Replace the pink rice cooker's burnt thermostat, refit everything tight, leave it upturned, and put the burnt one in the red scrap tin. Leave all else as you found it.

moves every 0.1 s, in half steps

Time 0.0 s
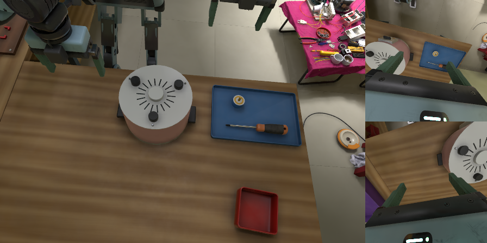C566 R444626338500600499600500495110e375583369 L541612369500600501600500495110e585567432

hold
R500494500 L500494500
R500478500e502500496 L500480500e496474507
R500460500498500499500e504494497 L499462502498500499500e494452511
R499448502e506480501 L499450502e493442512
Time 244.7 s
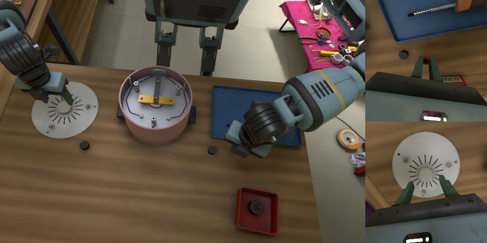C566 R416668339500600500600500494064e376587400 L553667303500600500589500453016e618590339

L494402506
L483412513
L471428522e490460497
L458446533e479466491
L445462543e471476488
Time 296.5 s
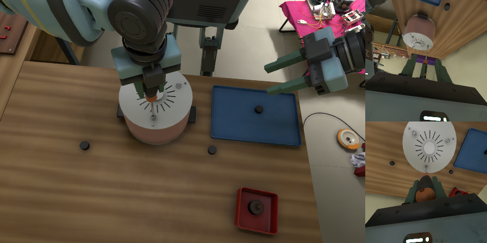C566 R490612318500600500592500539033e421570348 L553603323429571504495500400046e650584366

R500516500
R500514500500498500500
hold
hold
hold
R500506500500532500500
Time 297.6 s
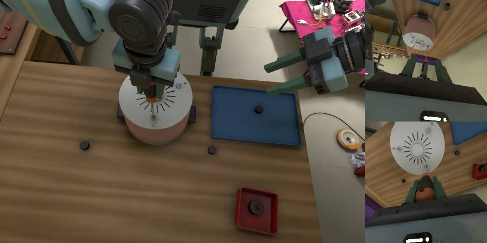C566 R490614318500600499593500462033e420568349 L553603323429571504495500400046e650584366

R498506500502612500500e498486504
R498506500502612500500
R498506500500612500500
R500506502500612500500
R500506502502612500500e498482506
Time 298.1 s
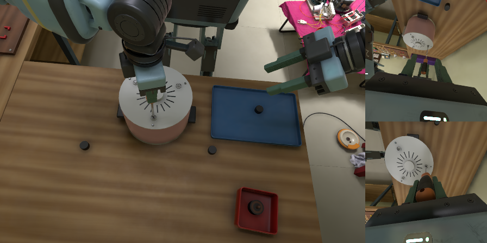C566 R490614318500600499514499401033e420565350 L553603323429571504495500400046e650584366

R500506502502612500500
R500506502502612500500
R500506502502612500500
R500506502502610500500e504480504
R500506502502610500500
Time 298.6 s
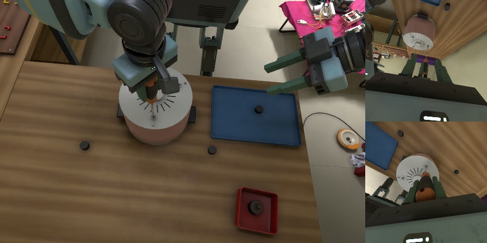C566 R490614319500600499421500438033e420559351 L553603323430571504495500400046e650584366

R502506502502612500500
R502506502502610500500
R502506500502612500500e508478506
R502506500502610500500
R502506500500610500500
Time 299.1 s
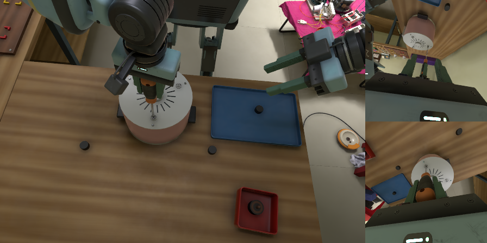C566 R490614319500600499407500536033e422554353 L553603323430571504495500400046e650584366

R502506500500610500500
R500506500500596498500
R500506500500576498500
R500506500500544500500
R502506500502516500500
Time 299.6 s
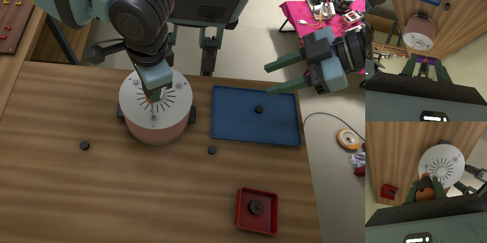C566 R491614319500600499457501590033e423550354 L553603323429571504495500400046e650584366

hold
R500506500
R500504500
R500496500
R500488500500496500500
R500488500500472500500e496498502
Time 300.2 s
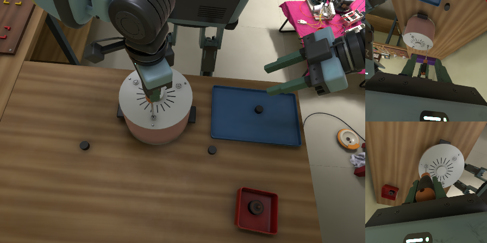C566 R491612319500600499454500589033e423550354 L553603323429571504495500400046e650584366

R500494502500442500500e496506498
R500500502500416500500
R498502500500398500500
R498500498500392500500e492520494
R498500500500392500500
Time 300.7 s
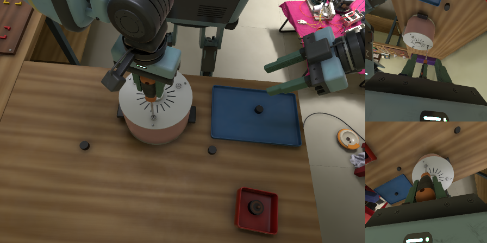C566 R490612319500600499402500522033e422554353 L553603323429571504495500400046e650584366

R500500502500392500500
R500500500500390500500
R500500498500392500500e494516496
R498500500500392500500
R498498500500392500500
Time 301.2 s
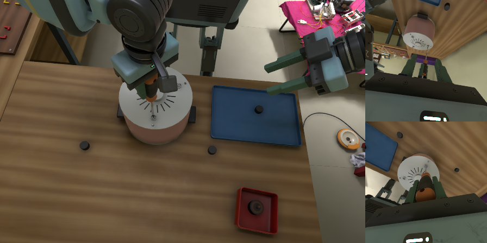C566 R490612319500600499432499427033e420559351 L553603323430571504495500400046e650583366

R500502500500390500500
R500500498500390500500e498514496
R500500498500390500500
R500498500500390500500
R500498500500392500500e502512496
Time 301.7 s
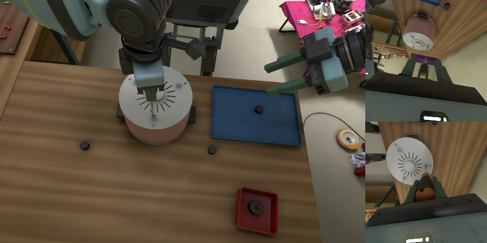C566 R490612319500600499529499404033e420565350 L553603323429571504495500400046e650584366

R500502498500392500500
R502500498500390500500
R502502500500390500500
R502498500500390500500e500508498
R500500500500392500500
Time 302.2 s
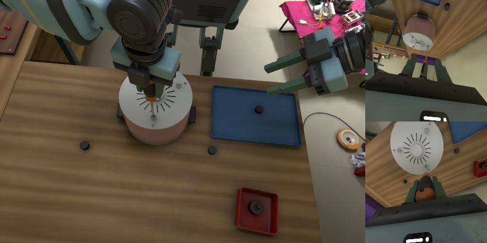C566 R490612318500600500597500477033e420568348 L553603323429571504495500400046e650584366

R500500500500394500500
R502500500500406500500
R502500500500426500500
R500512500500458500500
R500520500500486500500
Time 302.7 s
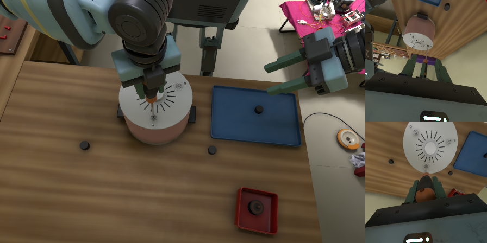C566 R490614318500600500591500541033e421572348 L553603323429571504495500400046e650584366

R500514502
R500508500500500500500
R500508500
hold
R500508500500506500500e496496502
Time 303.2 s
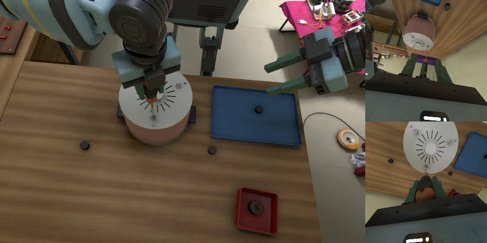C566 R490614318500600499591500541033e421573347 L553603323429571504495500400046e650584366

R500508500500528500500
R500508500500554500500
R498508500500582500500
R498508498502602500500
R498508498502610500500e496488504
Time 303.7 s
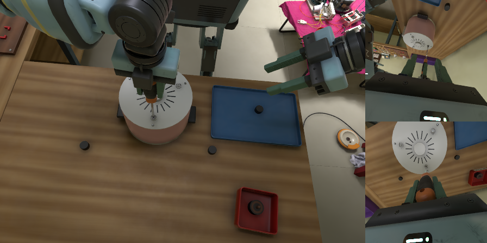C566 R490614318500600500597500474033e420571348 L553603323429571504495500400046e650584366

R498508500500612500500e496488504
R498508502500610500500e496490504
R498508500500610500500e498488504
R500508500502610500500e502488502
R500508500502612500500e502488502
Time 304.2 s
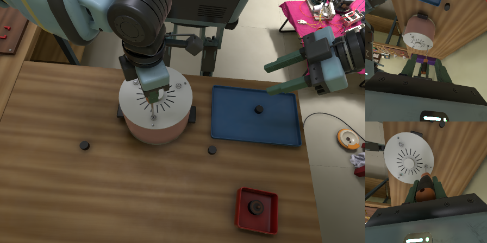C566 R490614318500600500528499404033e420566349 L553603323430571504495500400046e650584366

R500508502500612500500e498488504
R500508502500610500500e500486504
R500508502502602500500
R500508502502592500500
R500508502502578500500
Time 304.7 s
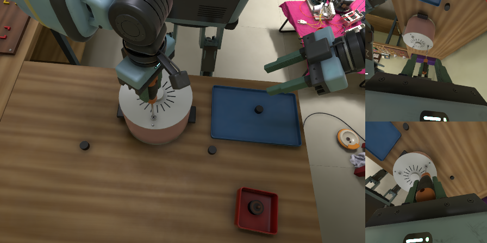C566 R490614319500600499439499421033e420563350 L553603323429571504495500400046e650584366

R500508502502566500500
R500508502500560500500
R500508502500560500500
R500508500502560500500e502490502
R500508500502560500500e502490502
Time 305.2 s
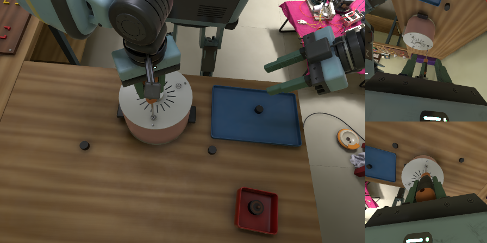C566 R490614319500600499406500465033e420560351 L553603323429571504495500400046e650584366

R500508500502562500500e500492502
R500508500502562500500e502492500
R500508500502562500500e504492502
R500508502500558500500e502494502
R500508502500546500500e500496502
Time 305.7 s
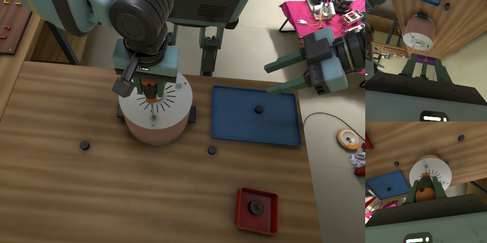C566 R490614319500600499401500517033e421557352 L553603323430571504495500400046e650583367

R500508500502532500500e500496502
R500508500502524500500
R500508500502524500500
R500508500500524500500
R500508500500524500500
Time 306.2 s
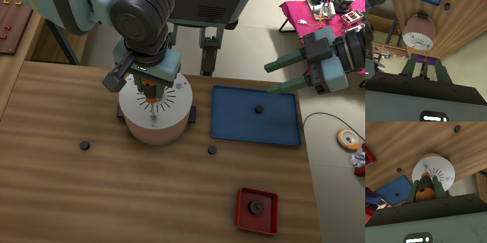C566 R490614319499600499407500535033e422556352 L553603323429571504495500400046e650584366

R500508500502524498500
R500508500502524498500
R500500500500496500500
hold
hold
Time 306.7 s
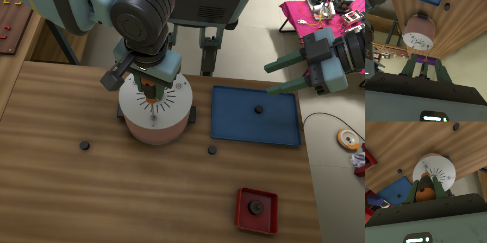C566 R491614319500600499408500539033e422556352 L553603323429571504495500400046e650584366

hold
hold
R500486500
R500472500500498500500
R500472502500490500500
R498484504500476500500
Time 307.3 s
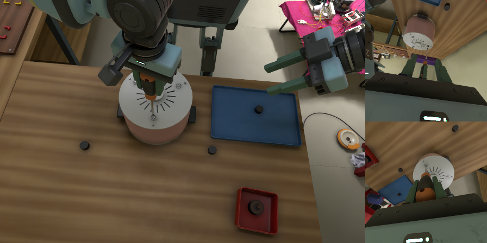C566 R491610319500600499407500536033e422554353 L553603323429571504495500400046e650584366

R493492510500448500500
R491498517500422500500
R489500521500404500500e484514503
R487500521500396502500e484514503
R489500523500392502500e482516503
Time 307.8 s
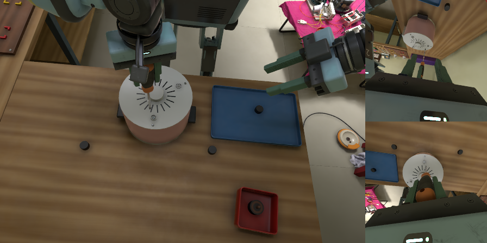C566 R488609323499600499407499462033e418558353 L553603323430571504495500400046e650585366

R489498523502392500500e480518503
R487502523502392500500e480522503
R489500523500392500500e484518503
R487502523500392502500e482518503
R489498523500390500500e484518505
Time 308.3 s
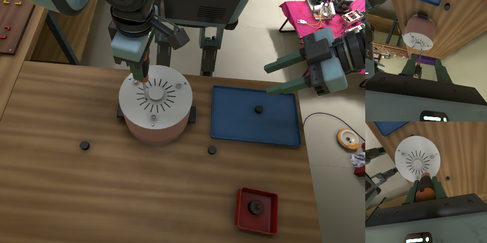C566 R485609330500600499485499401033e413563354 L553603323429571504495500400046e650584366

R487500523502392500500e488518503
R487500521502392500500e484518505
R489500521500392500500
R489498523500392500500
R487502523502392502500
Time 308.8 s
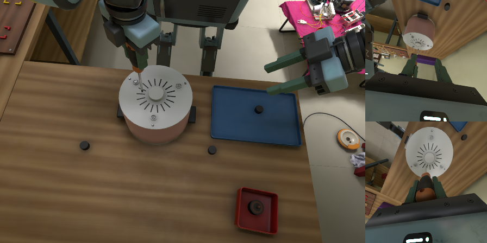C566 R482609336500600499578499437033e409568355 L553603323430571504495500400046e650584366

R487500523500392500500e488516505
R489500523500392500500e484512507
R489498523500392500500e488508507
R489498523500390500500e485494513
R487502521500394500500e489500511
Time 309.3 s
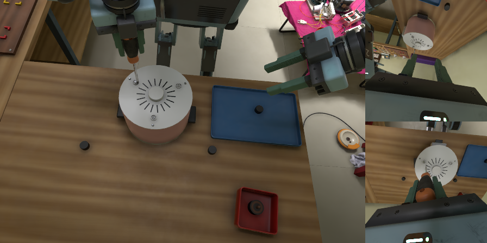C566 R478609342500600500594500535033e405571358 L553603323429571504495500400046e650584366

R489500519500402500500e490508507
R491502517500416500500
R495506510500444500500
R496512506500472502500
R498508502500490502500
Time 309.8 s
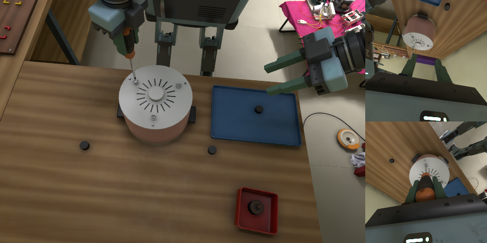C566 R476610346500600499554500584033e403574359 L553603323429571504495500400046e650584366

R500502500500498500500
R502500500
hold
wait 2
R500506500
R500512502
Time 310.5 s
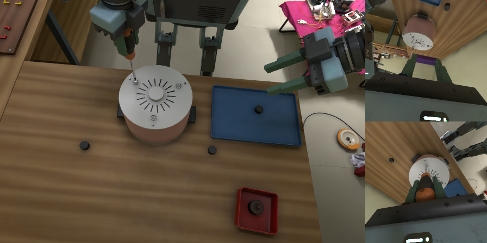C566 R476611346500600499553500585033e403575358 L553603323429571504495500400046e650584366

R498516502
R500514500500504500500
R500508498500528500500
R500506498500558500500e494492504
R498506498500584500500
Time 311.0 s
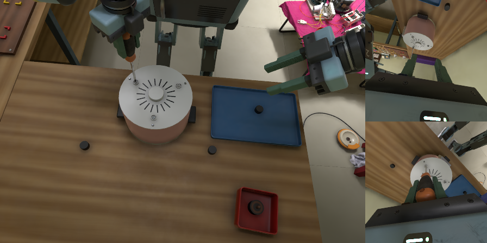C566 R476613346500600500570500571033e402575359 L553603323429571504495500400046e650584366

R498506498500602500500
R498506500500610500500e494482508
R498506500500612500500
R498506500500610500500
R498506500500610500500e498486506
